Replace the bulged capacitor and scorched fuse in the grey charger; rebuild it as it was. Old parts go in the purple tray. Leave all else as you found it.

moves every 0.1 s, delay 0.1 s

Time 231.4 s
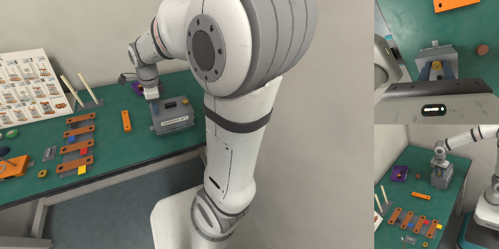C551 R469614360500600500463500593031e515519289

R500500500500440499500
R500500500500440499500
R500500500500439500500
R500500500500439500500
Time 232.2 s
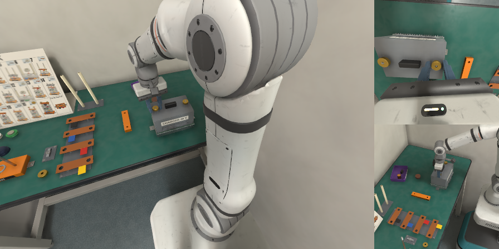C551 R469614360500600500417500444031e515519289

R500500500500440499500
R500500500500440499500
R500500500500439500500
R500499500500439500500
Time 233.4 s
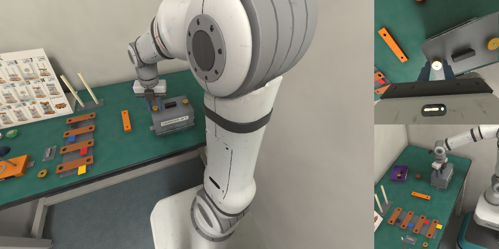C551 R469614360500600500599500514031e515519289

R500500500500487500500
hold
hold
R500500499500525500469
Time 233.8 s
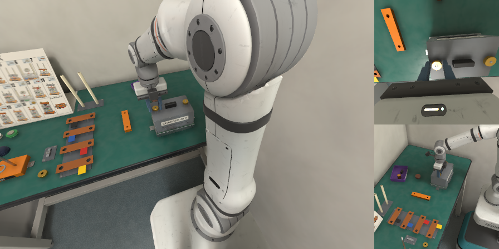C551 R469614360500600500594500535031e515519289

R500500499500550500500
R500500500500560500500
R500500500500560500500
R500500500500561500500
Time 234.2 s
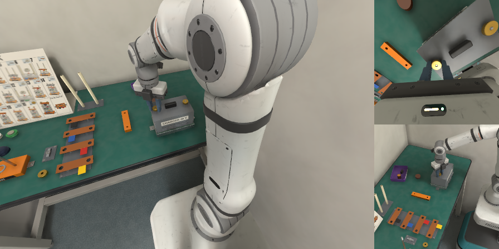C551 R469614360500600500594500467024e515519289

R500500500500561500500
R501500500500560500500
R501500500500560501500
R501500500500561501500
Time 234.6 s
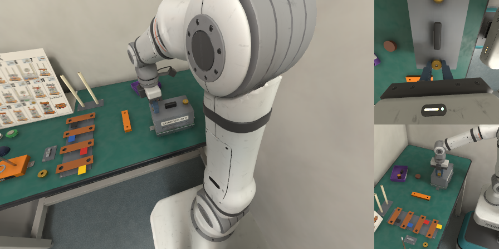C551 R469614360500600500534500406024e515519289

R501500499500561500500
R501500499500561500500
R501500499500561500500
R501500498500561500500
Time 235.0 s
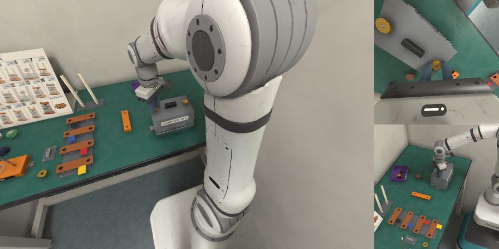C551 R469614361500600500447500415024e515519289

R501500498500560500500
R501500498500560500500
R500500498500561501500
R500500498500561501500
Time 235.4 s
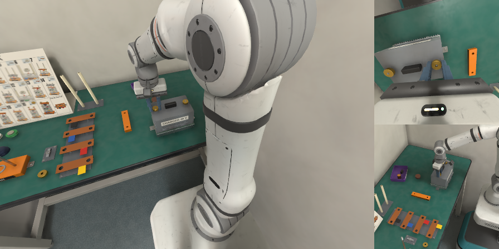C551 R469614361500600500401500488024e515519289

R500500498500560501500
R499500498500560501500
R499500498500561501500
R499500498500561501500
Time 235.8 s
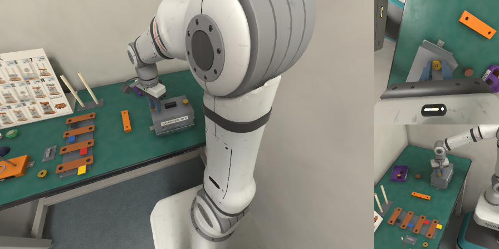C551 R469614361501600500429501570024e515519289

R499500498500561501500
R498500498501560501500
R498500499501560501500
R498500499501561501500
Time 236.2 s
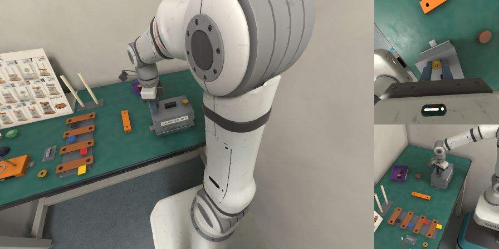C551 R469614360501600499510500599024e514519289

R498500499501553501510
R498500500501511501507
R499499500501466501500
R500499500500444500500
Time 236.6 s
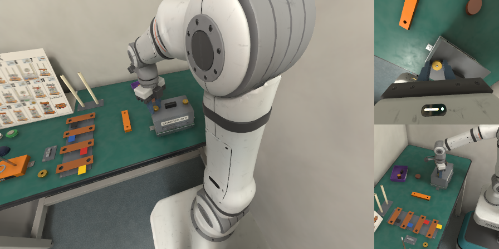C551 R469615360500600500549500587031e515519289

R500500500500439500500
R500500500500439500500
R501500500500440500500
R500500500500440499500
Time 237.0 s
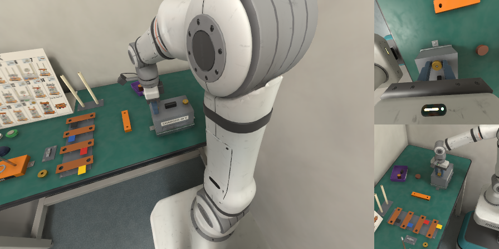C551 R469614360500600500463500593031e515519289

R500500500500439499500
R500499500500439500500
R500499500500439500500
R500500500500440499500
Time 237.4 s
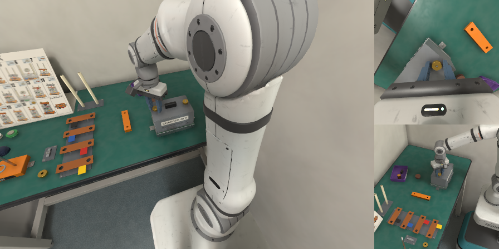C551 R469614360500600500404500529031e515519289

R500500500500440499500
R500500500500439500500
R500500500500439500500
R500500500500440499500
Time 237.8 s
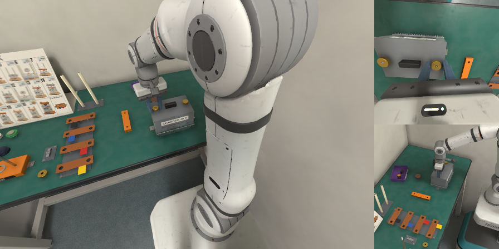C551 R469614360500600500418500443031e515519289

R500500500500440499500
R500500500500439500500
R500500500500439500500
R500500500500440500500
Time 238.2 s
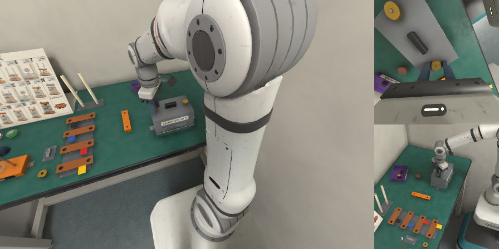C551 R469614360500600500493500400031e515519289

R500500500500440499500
R500499500500439499500
R500499500500439500500
R500500500500440500500
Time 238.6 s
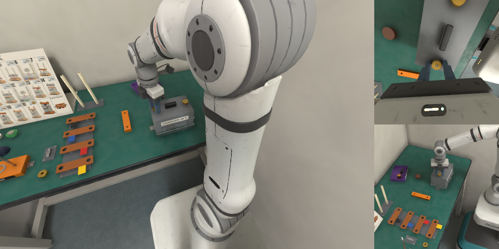C551 R469614360500600500573500432031e515519289

R501500500500440500500
R500500499500439500500
R500500499500443500500
R500500500500464500500
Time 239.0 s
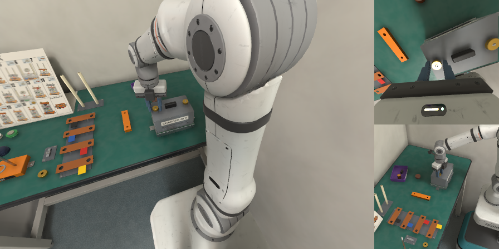C551 R469614360500600500599500514031e515519289

hold
hold
hold
R500500500500525500469
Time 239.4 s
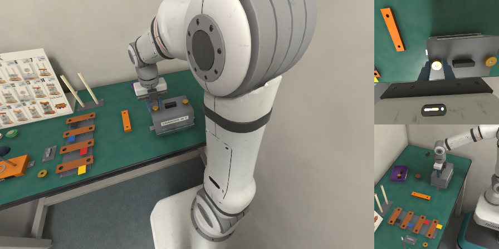C551 R469614360500600499594500535031e515519289

R500500500500550500500
R500500500500560500500
R500500500500560500500
R500500500500560500500
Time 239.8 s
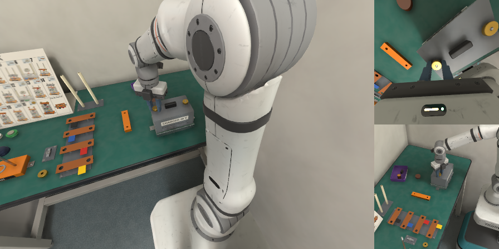C551 R469614360500600500594500467024e515519289

R500500499500561500500
R500500499500561500500
R500500499500561500500
R500500499500560501500
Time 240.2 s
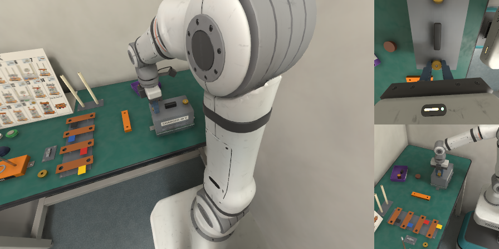C551 R469615360500600500533500406024e515519289

R500500499501560501500
R500500499500561500500
R500500499500561500500
R500500499500561500500
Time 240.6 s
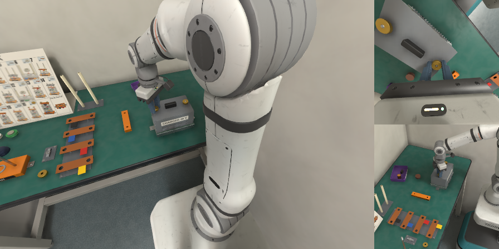C551 R469615361500600500447500415024e515519289

R500500499500560501500
R500500499500560501500
R500500499500561501500
R500500499500561501500
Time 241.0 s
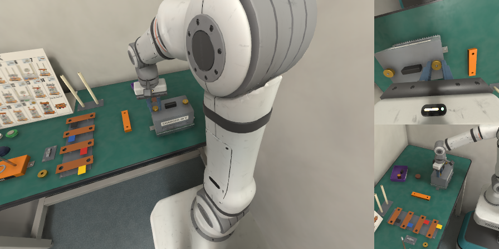C551 R469615361500600500401500488024e515519289

R500500499500560501500
R500500499500560501500
R500499499500561501500
R499499499500561501500
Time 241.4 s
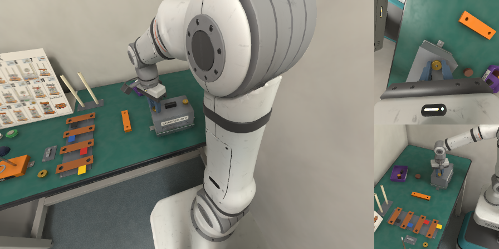C551 R469615361501600500429500570024e515519289

R499499499500561501500
R499499499500561501500
R499499499500560501500
R499499499501560501500
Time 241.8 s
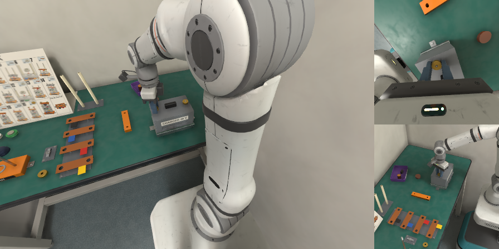C551 R469615360501600500511500599024e515519289

R499499499501553501510
R499499499500511501507
R500499499500466500500
R500500500500444500500
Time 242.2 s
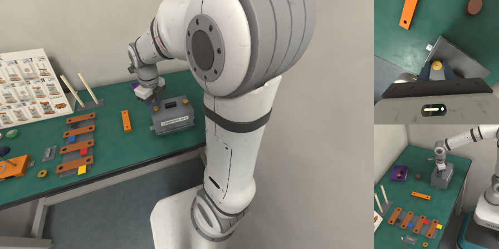C551 R469615360500600500549500587034e515519289

R500500500500440500500
R500500500500439500500
R500500500500439500500
R500500500500440500500
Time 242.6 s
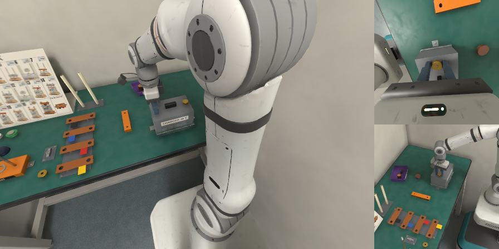C551 R469615360500600500463500593031e515519289

R500500500500440499500
R500499500500439499500
R500500500500439500500
R500500500500439500500
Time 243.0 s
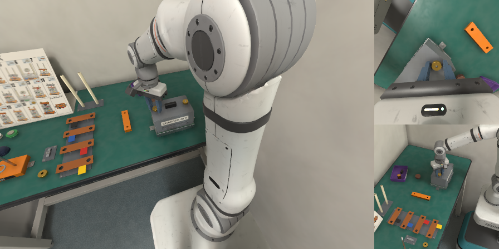C551 R469615360500600500404500529031e515519289

R500500500500440500500
R500499500500440500500
R500500500500440499500
R500500500500439499500
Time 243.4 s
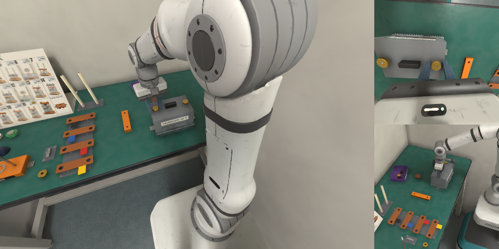C551 R469615360500600500417500444031e515519289

R500500500500439500500
R501500500500440500500
R501500500500440500500
R500500500500439499500
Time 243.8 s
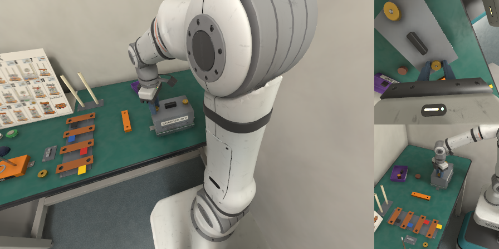C551 R469615360500600500492500400031e515519289

R500499500500439499500
R500499500500440500500
R500500500500440500500
R500500500500439500500
